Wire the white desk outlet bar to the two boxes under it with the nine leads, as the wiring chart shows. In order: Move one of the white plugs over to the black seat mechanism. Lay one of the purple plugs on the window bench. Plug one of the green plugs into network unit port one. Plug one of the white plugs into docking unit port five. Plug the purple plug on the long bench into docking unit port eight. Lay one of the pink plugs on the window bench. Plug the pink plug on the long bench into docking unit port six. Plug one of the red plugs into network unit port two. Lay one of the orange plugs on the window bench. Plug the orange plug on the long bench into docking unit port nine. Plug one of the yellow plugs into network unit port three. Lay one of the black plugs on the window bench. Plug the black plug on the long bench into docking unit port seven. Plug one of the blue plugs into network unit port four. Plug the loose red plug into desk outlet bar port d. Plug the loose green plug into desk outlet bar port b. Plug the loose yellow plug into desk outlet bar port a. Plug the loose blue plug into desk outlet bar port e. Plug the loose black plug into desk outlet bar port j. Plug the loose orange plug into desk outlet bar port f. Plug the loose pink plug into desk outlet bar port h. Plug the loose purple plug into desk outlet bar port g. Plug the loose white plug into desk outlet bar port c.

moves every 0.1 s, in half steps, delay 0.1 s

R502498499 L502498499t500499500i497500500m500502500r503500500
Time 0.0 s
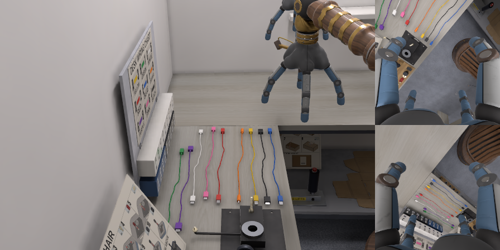C529 R599637661500600500484500401195t500390679i609500679m500609679r391500679e683590718 L579646542500600500516500599195t500610679i610500679m500390679r390500679e627598452

R502498499 Lt500491501i489500502m500511502r511500502
Lt500463508i474500506m500526506r526500506
Lt500459508i474500506m500526506r526500506
Lt500458504i474500504m500526504r526500504
Lt500467498i474500501m500526501r526500501
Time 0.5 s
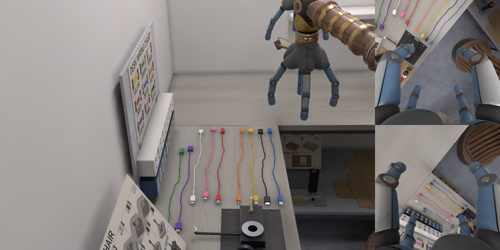C529 R599637660500600500484500401195t500390679i609500679m500609679r391500679e683590718 L579646542500600500516500599128t500566687i581500685m500419685r419500685e627598452

Lt500476497i474500500m500526500r526500500
Lt500482495i474500498m500526498r526500498
Lt500487494i474500496m500526496r526500496
Li479500495m500525494r521500495
Li486500495m500524492r514500495
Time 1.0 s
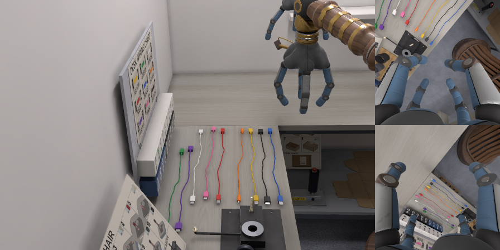C529 R599637660500600500484500401195t500390679i609500679m500609679r391500679e683590718 L579646542500600500516500599057t500535679i542500682m500459682r458500682e627598452

Li493500497m500523490r507500497
Lm500523489
Lm500521488
Lm500520486
Lm500519485
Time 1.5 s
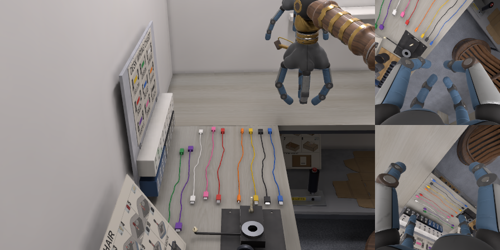C529 R599637660500600500484500401195t500390679i609500679m500609679r391500679e683590718 L579646542500600500516500599022t500534679i535500679m500493665r465500679e627598452

L504498499m500518484
Lm500516483
Lm500515482
Lm500513481
Lm500511480
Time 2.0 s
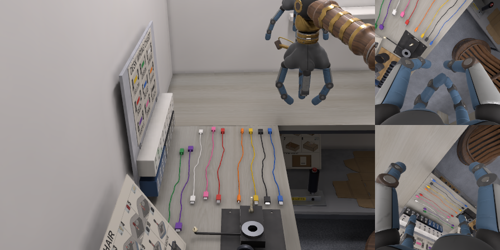C529 R599637660500600500484500401195t500390679i609500679m500609679r391500679e683590718 L579646542500600500516500599000t500534679i535500679m500518638r465500679e628598452

Rt500505500i496500500m500496500r504500500 Lm500509481
Rt500521506i477500506m500477506r523500506 Lm500505484
Rt500541508i474500506m500474506r526500506 Lm500502488
Rt500542506i474500505m500474505r526500505 Lm500500492
Rt500540501i473500502m500473502r527500502
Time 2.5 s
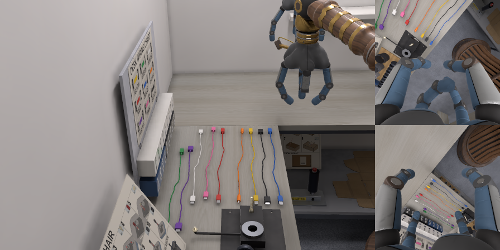C529 R599637660500600500484500401136t500428687i584500685m500584685r416500685e683590718 L579646542500600500516500599000t500534679i535500679m500526615r465500679e628598452

Rt500528497i474500500m500474500r526500500
Rt500520496i474500499m500474499r526500499
Rt500515494i474500497m500474497r526500497
Rt500510495i476500495m500475495r524500495
Ri482500495m500475493r518500495
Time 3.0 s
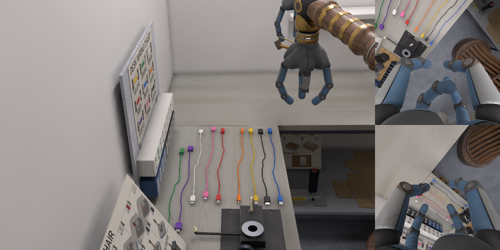C529 R599637660500600500484500401061t500464680i545500683m500545683r455500683e683590718 L579646542500600500516500599000t500534679i535500679m500526613r465500679e628598452

Ri490500496m500476491r510500496
Rm500477490
Rm500478488
Rm500479487
Rm500480486
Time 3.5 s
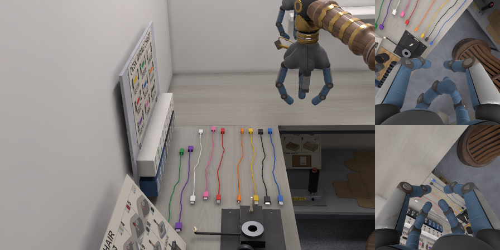C529 R599637660500600500484500401024t500465679i535500679m500509667r465500679e683590718 L579646542500600500516500599000t500534679i535500679m500526613r465500679e628598452

R504498499m500482484
Rm500483483
Rm500485482
R502498499m500486481
Rm500488481
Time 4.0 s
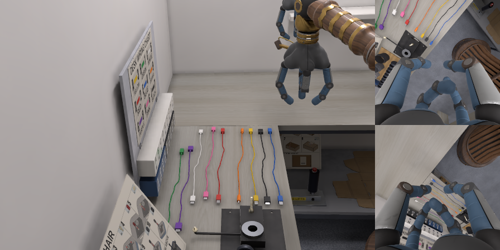C529 R599636660500600500484500401000t500466679i535500679m500483641r465500679e683590719 L579646542500600500516500599000t500534679i535500679m500526613r465500679e628598452

Rm500490480
Rm500494484 B502500500
Rm500497487 B507499500
Rm500500490 B515498500
B523497500
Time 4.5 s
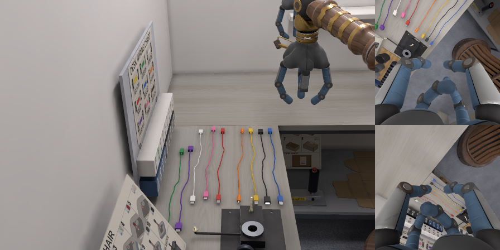C529 R597636661500600500484500401000t500466679i535500679m500474617r465500679e680590719 L577646542500600500516500599000t500534679i535500679m500526613r465500679e625598453

B529496500
Rm500500499 B535495500
B539494500
B542493500
B544493501
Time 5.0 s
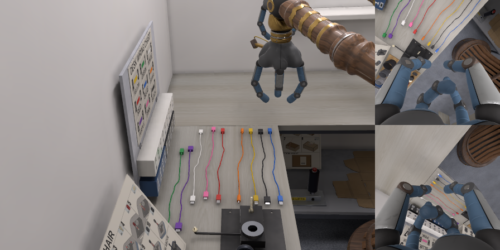C529 R578637667500600500484500401000t500466679i535500679m500474614r465500679e661590725 L557646548500600500516500599000t500534679i535500679m500526613r465500679e606598459

B545494501
R502498499 B545494500
B543494500
B540494500
B536495500
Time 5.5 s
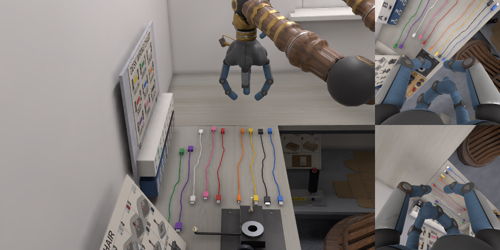C529 R554637674500600500484500401000t500466679i535500679m500474614r465500679e638590733 L534646556500600500516500599000t500534679i535500679m500526613r465500679e583598466

B532495500
B526496500
B518497500
B511499500
hold
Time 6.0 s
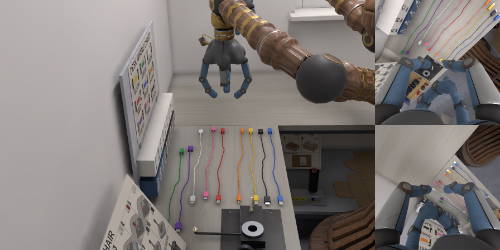C529 R542637678500600500484500401000t500466679i535500679m500474614r465500679e626590737 L522646560501600500516500599000t500534679i535500679m500526613r465500679e571598470

hold
hold
hold
hold
R499506498502496500500 L500500500
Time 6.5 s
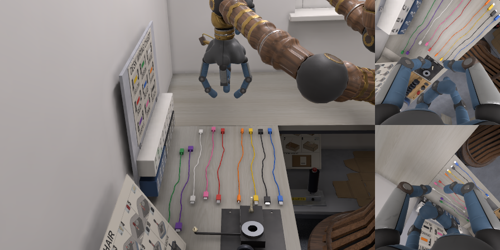C529 R542636678500600500484500401000t500466679i535500679m500474614r465500679e626590736 L522646559500600500516500599000t500534679i535500679m500526613r465500679e571598470

R498512493506490499500
R495524486511482498500
R493536480515476499500
R489544479518472500500e464506479
R487546478518470500500e464504477
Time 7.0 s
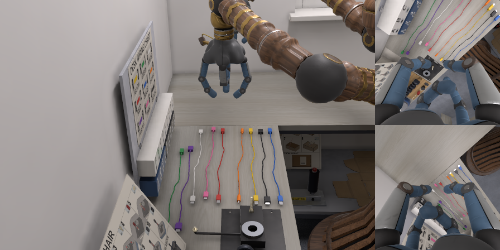C529 R540645675500599511502511401000t500466679i535500679m500474614r465500679e619591733 L522646559500600500516500599000t500534679i535500679m500526613r465500679e571598470

R489546477518468502500
R491546477519468505500
R491546479519468507500
R491546479517470506500
R491546479517470506500e475506484
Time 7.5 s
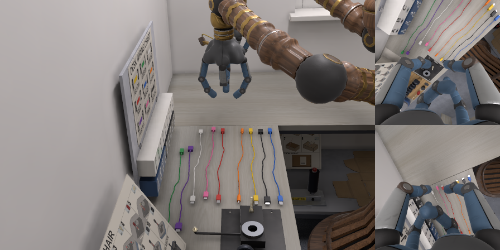C529 R535659669490595528533530410000t500466679i535500679m500474614r465500679e612594729 L522646559500600500516500599000t500534679i535500679m500526613r465500679e571598470

R491546479517468508500
R491544479516468510500
R492546482516470510500
R492548482516470510500
R490548481514468512500e485514494
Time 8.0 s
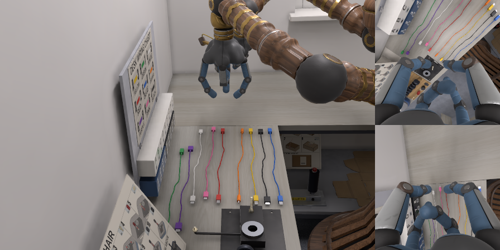C529 R532671665474589537552545428000t500466679i535500679m500474614r465500679e606596726 L522646559500600500516500599000t500534679i535500679m500526613r465500679e571598470

R492548484513468514500
R492546484513468514500
R492548482511468515500
R492548484511470515500
R494548484510470517500
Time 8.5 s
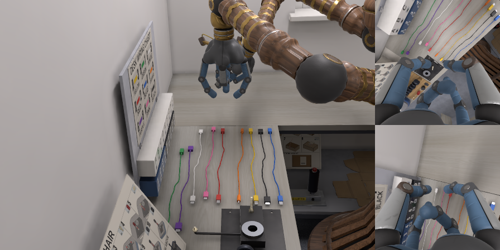C529 R528684660452580537564560452000t500466679i535500679m500474614r465500679e604601726 L522646559500600500516500599000t500534679i535500679m500526613r465500679e571598469

R492548484508468516500e496524507
R491548486508468516500
R493546488508470518500
R493546488506470518500
R493542488504472515500
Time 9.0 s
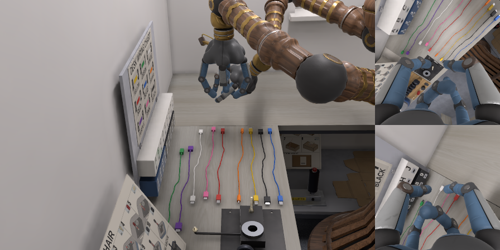C529 R524697655431568526564573476000t500466679i535500679m500474614r465500679e603609728 L522646559500600500516500599000t500534679i535500679m500526613r465500679e571598469

R496532491503480511500
R499518496500488508500
R500506498499494504500
R502502500
hold
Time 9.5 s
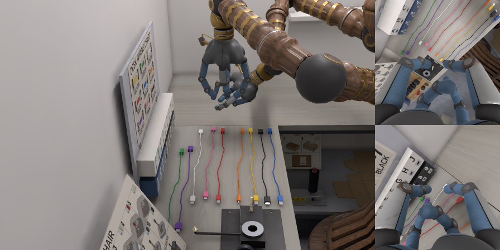C529 R523702653425563519561577484000t500466679i535500679m500474614r465500679e604613730 L522646559500600500516500599000t500534679i535500679m500526613r465500679e571598469

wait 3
L502500499500502500500
L500504498500506502500
L499506498497508503500
L499508496497510503500
L499510496497512503500e497502503
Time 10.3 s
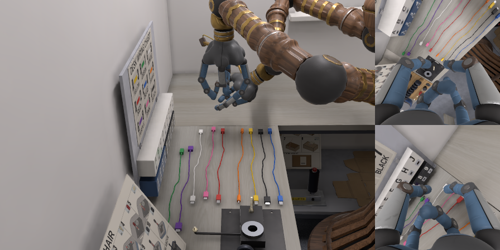C529 R523702653425563519561577484000t500466679i535500679m500474614r465500679e604613730 L522647559499600499521501598000t500534679i535500679m500526613r465500679e571599469

L496512493495514503500e497502503
L496512493495518503500e495506503
L496514493495522503500e495506503
L494518490493524504500e498504501
L492520490492524506500e498504501
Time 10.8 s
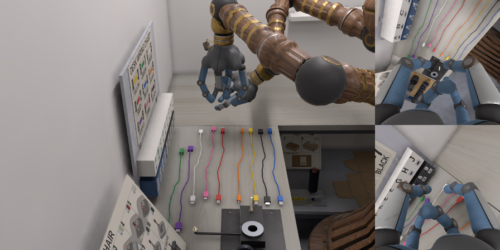C529 R523702654425563519561577484000t500466679i535500679m500474614r465500679e604613730 L520651557496600495537506593000t500534679i535500679m500526613r465500679e571599469

L492520490492528506500e496508501
L492522490491530504500e494512501
L493524488491532504500e496510501
L493526488488536505500e498506500
L491526486488538505500e498506500
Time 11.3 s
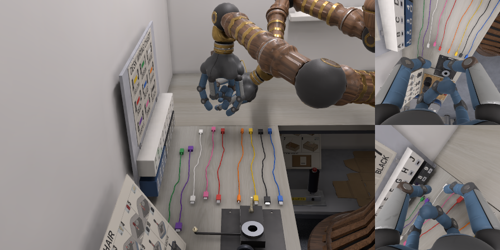C529 R523702654425563519561577484000t500466679i535500679m500474614r465500679e604613730 L516658553489599489561516578000t500534679i535500679m500526613r465500679e571601468

L491526486486538505500
L491526486485540503500
L491526487485544503500
L491528487483546502500e499506498
L491528486481546504500
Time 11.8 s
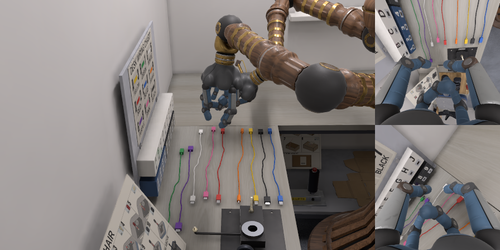C529 R523702654425563519561577484000t500466679i535500679m500474614r465500679e604613730 L513666549480596482585526545000t500534679i535500679m500526613r465500679e571603467

R502498500 L493526486481546502500
L493528486479548501500
L493528486477550501500
L493528488478550499500
L494526490478552499500
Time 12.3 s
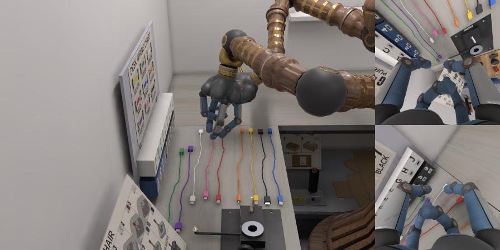C529 R523702654425563519561577484000t500466679i535500679m500474614r465500679e604613730 L509675545468591474595531491000t500534679i535500679m500526613r465500679e571605466

L495526488476552498500
L497526489472552497500e496512499
L496524491472554497500e496514499
L498524493472554495500e496516499
L499524494470552495500e497514497
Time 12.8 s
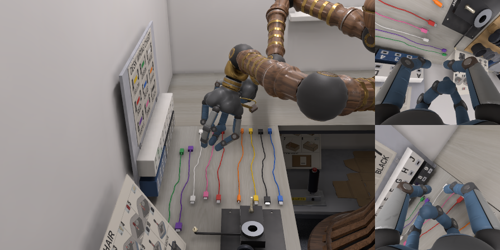C529 R523702654425563519561577484000t500466679i535500679m500474614r465500679e604613730 L507681542457586471580521444000t500534679i535500679m500526613r465500679e571607464

L501522494470552495500e499512498
L501522496470552495500e499510498
L502520499470552497500e499512498
L504520499468552496500e499510498
L504520499468550494500e499512498
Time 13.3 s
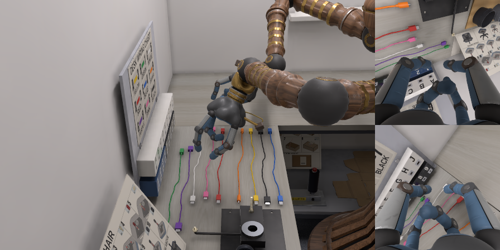C529 R523702654425563519561577484000t500466679i535500679m500474614r465500679e604613730 L506688541447579471542496409000t500534679i535500679m500526613r465500679e571609463

L506518501468548494500e496516499
L507518504468548496500e496516499
L509518504468546496500e499510496
L509516504468544496500e499510498
L509514504468544494500e498514500
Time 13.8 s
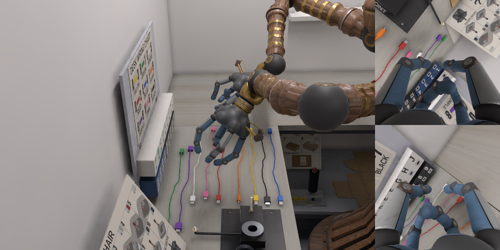C529 R523702654425563519561577484000t500466679i535500679m500474614r465500679e604613730 L507693542437574474498465406000t500534679i535500679m500526613r465500679e571612462

L509512506470542495500e499514498
L511514507470540497500e499508496
L513512507472540497500e500510498
L512510509472538497500e501508496
L513510507473534500500e499510498
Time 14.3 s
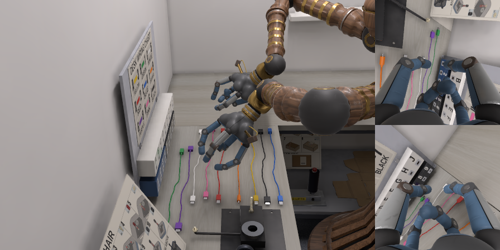C529 R523702654425563519561577484000t500466679i535500679m500474614r465500679e604613730 L509697544431569480462441428000t500534679i535500679m500526613r465500679e572614461

L513510507475532500500e499512498
L513508507476532498500e501510496
L512508509478530499500e501510496
L514506510480528499500e500508498
L513506507480524499500e498508500
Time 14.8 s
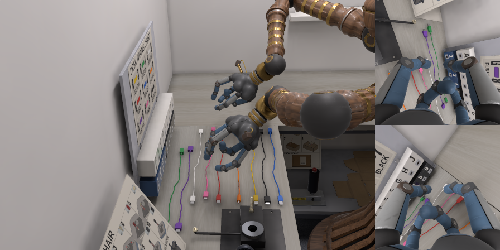C529 R523702653425563519561577484000t500466679i535500679m500474614r465500679e604613730 L512699546426566485444428458000t500534679i535500679m500526613r465500679e572616459

L511504507482522500500e498508500
L510504509484520500500e499508498
L511504507485518501500e499506498
L511504505487516501500e500506498
L509502504489514502500e500504498
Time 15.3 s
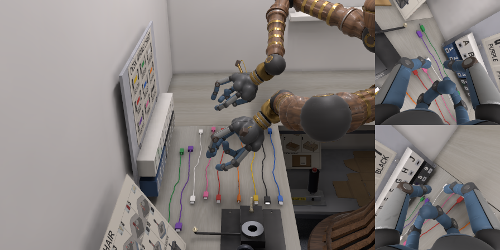C529 R523702654425563519561577484000t500466679i535500679m500474614r465500679e604613730 L515701548424564490438423482000t500534679i535500679m500526613r465500679e572617459

L507502504492512500500e500504500
L505498503494508501500e500502500
L505500503496506501500
hold
L502498500498502500500
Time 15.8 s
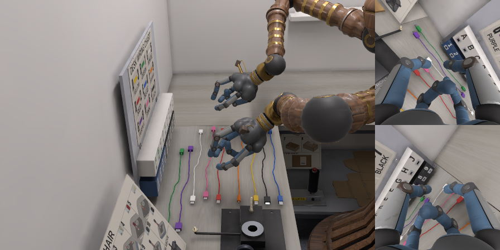C529 R523702653425563519561577484000t500466679i535500679m500474614r465500679e604613730 L516702549423563492438422493000t500534679i535500679m500526613r465500679e573617459

hold
hold
Lt500486500i489500501r511500501
Lt500480498
Lt500469485i489500500r511500500
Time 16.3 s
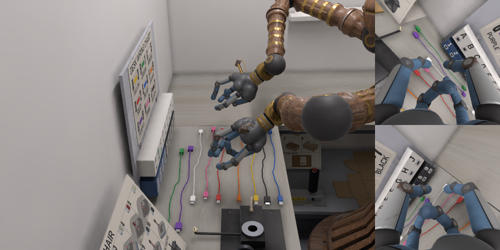C529 R523702654425563519561577484000t500466679i535500679m500474614r465500679e604614730 L516702549423563492437422494000t500527679i531500680m500526613r469500680e573617459

Lt500463472i489500499r511500499
Lt500466470
Lt500474474
Lt500478475
Lt500479469
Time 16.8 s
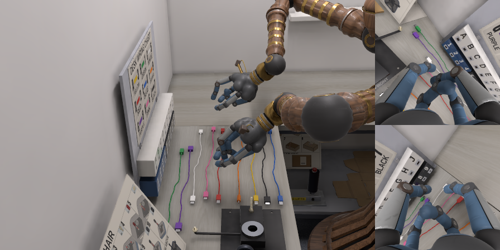C529 R523702654425563519561577484000t500466679i535500679m500474614r465500679e604614730 L516702549423563492437422494000t500484651i518500679m500524615r482500679e573617459

Lt500483473
Lt500485476
Lt500486476
hold
Rt500513500i489500501r511500501 Lt500486476
Rt500521498
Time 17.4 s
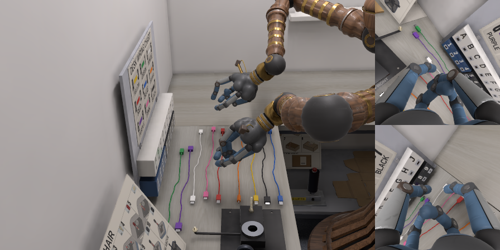C529 R523702654425563519561577484000t500468679i533500679m500474614r467500679e604614730 L516702549423563492437422494000t500480646i518500679m500522612r482500679e573617459

Rt500532485i489500501r511500501
Rt500538471i489500499r511500499
Rt500534469
Rt500526473
Rt500522475
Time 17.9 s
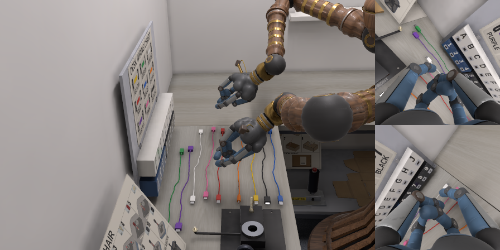C529 R523702654425563519561577484000t500513654i518500679m500476614r482500679e604614730 L516702549423563492437422494000t500480645i518500679m500522613r482500679e573617459

Rt500521469
Rt500517473
Rt500515476
Rt500514476
hold
Rt500514476
R501498502
R502492511
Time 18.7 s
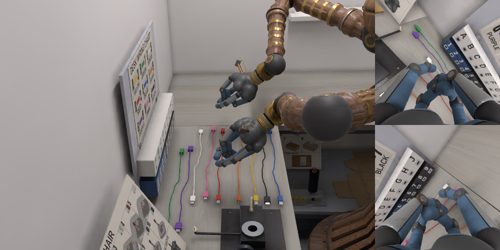C529 R523702654425563519561577484000t500520645i517500679m500478613r483500679e604613730 L516702549423563492437422494000t500480644i518500679m500522612r482500679e573617459

R501486523500504502500 L502498500500498500500
R497474545500508502500 L500502502500494500500
R493464564500512500500 L495506503500488500500
R491456578500516500500e544458521 L488512505500478498500
R492454583500516500500e548466524 L482518508500470498500
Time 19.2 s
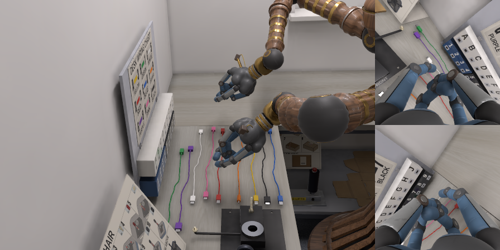C529 R522696665426563524560578480000t500520645i517500679m500478613r483500679e613607735 L515703549424563487438423489000t500480645i518500679m500522612r482500679e568620463

R492452584502516500500e553500538 L480522507500464498500
R492454584502516500500e551510537 L480524507501462496500
R491456580500516502500 L480524507501460496500
R493460570500514502500 L480524507500460498500e460528564
R496470549502510500500 L478524505500462498500e463496575
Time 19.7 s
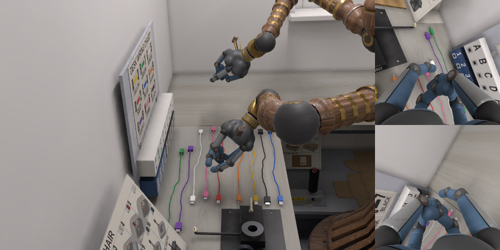C529 R519683690431563536556578470000t500520644i517500679m500478613r483500679e627603743 L508710550436566461444425465000t500480644i518500679m500522612r482500679e557630479

R499480531502506500500 L476524505501462496500e467474576
R501490515 L476524505503462497500e472470582
Rt500514477 L476520505502462499500e475472576
L478522505502462499500e479490569
L476522505503462497500e482514557
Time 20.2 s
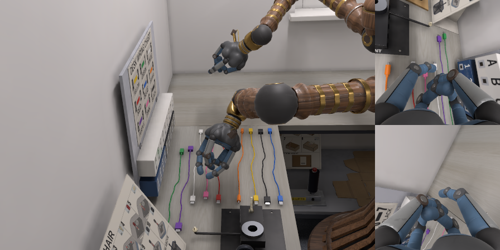C529 R518680695432563538555578470000t500520645i517500679m500478612r483500679e629602744 L502717551455568442459427446000t500480645i518500679m500522612r482500679e550623500

L477526503503462497500e486524550
L475524502504462499500e487512554
L475522502504462499500e488520549
L475520502504464499500e490534541
L477524501504464499500
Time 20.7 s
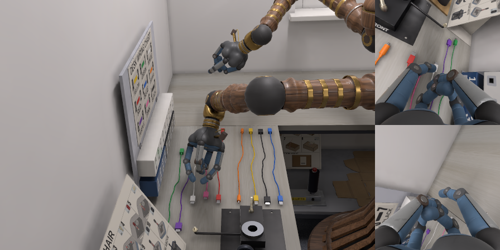C529 R519680694432563538555578470000t500520645i517500679m500478612r483500679e629602744 L497724552478571433478429433000t500480644i518500679m500522612r482500679e546630513

L479520501504468501500
L485514501502476500500
L490510498500486500500
L497504497500494500500
hold
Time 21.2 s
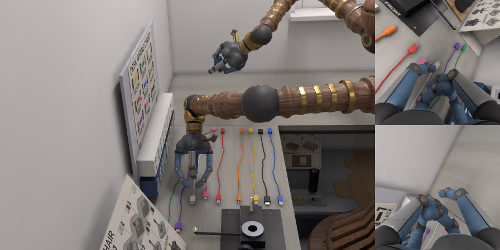C529 R518680694432563538555578469000t500520644i517500679m500478612r483500679e630602744 L492728553495572431494430428000t500480644i518500679m500522612r482500679e545637518

L502498499501500502500
hold
hold
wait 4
R501498496
hold
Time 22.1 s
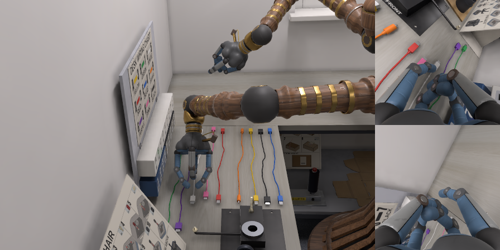C529 R518680694432563538555578470000t500520644i517500679m500478612r483500679e629602744 L492728553494572431494431428000t500480644i518500679m500522612r482500679e545637518

hold
R503496497
hold
hold
L503498497500506500500
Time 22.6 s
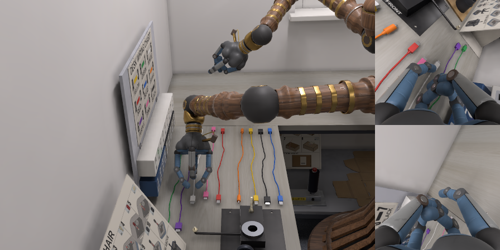C529 R519680694432563538555578469000t500520645i517500679m500478612r483500679e629602744 L492728553494572431494431428000t500480644i518500679m500522612r482500679e545637518

L503498497500512500500
L503498495500522500500
L506500493500530500500e502482482
L507500489500534500500e504476476
L506498491500538500500e506478468
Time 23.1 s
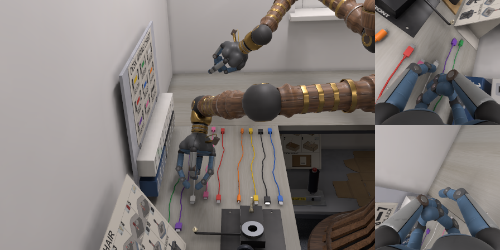C529 R518680694432563538555578470000t500520644i517500679m500478612r483500679e629602744 L493728552479572434478430432000t500480643i518500679m500522612r482500679e546632512

L506500491502538500500e509476465
L507500489502538500500
L505498489500538500500
R500496498 L505496489500538500500
L507498489500538498500
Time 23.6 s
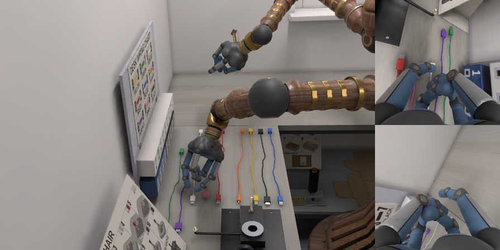C529 R518680694432563538555578470000t500520644i517500679m500478612r483500679e629602744 L493728549454572447453430446000t500480645i518500679m500523611r482500679e549624502

L506500491502538499500
L504500491502538500500e516476459
L505500487500538500500e518472459
R502498499 L503498488500538500500
L505498489502538500500
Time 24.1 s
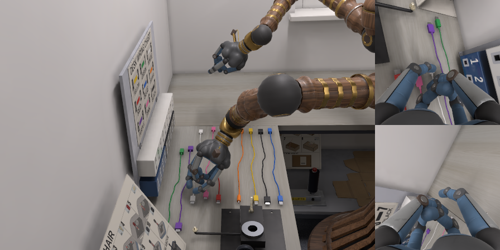C529 R518680694432563538555578470000t500520644i517500679m500478612r483500679e629602744 L493729548440572465438431464000t500480644i518500679m500522611r482500679e554617490

L503498488502538500500
L503498486500538500500
L505500487500538500500e533504432
L503498488502538500500e536514427
L501498488502538500500e538502435
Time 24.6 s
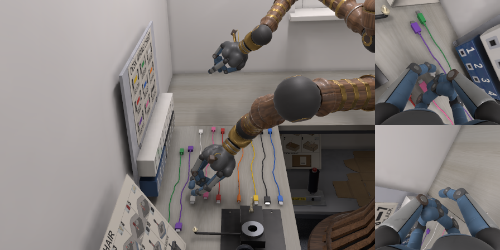C529 R518680694432563538555578470000t500520644i517500679m500478612r483500679e629602744 L493728546432572488429431488000t500480645i518500679m500523611r482500679e563615474

L501498488502538500500e538488447
R502498500500502500500 L501500488502538500500e537494449
L500498490502540500500e544512437
L501498488502540500500e542512444
L499498487502538500500e537494460
